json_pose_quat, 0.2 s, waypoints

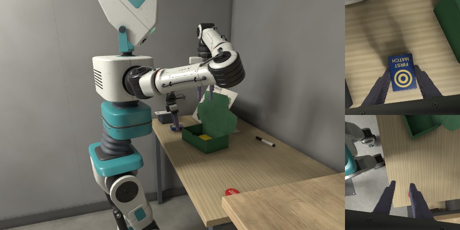R 310 -251 1129, 0 0 -100, 87 -50 0, 35. L 456 272 809, 17 -5 -98, -28 -96 0, 57. Base. Camera -235 -1009 1342, 44 85 -29, 89 -46 -2
{"right": {"position": [0.310, -0.251, 1.129], "rotation": [0.001, -0.865, -0.501, 0.001], "gripper": 0.035}, "left": {"position": [0.456, 0.272, 0.809], "rotation": [0.011, 0.986, -0.139, 0.087], "gripper": 0.057}, "base": [0.000, 0.000, 0.000]}

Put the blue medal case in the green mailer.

{"left": {"position": [0.456, 0.271, 0.811], "gripper": 0.051}}
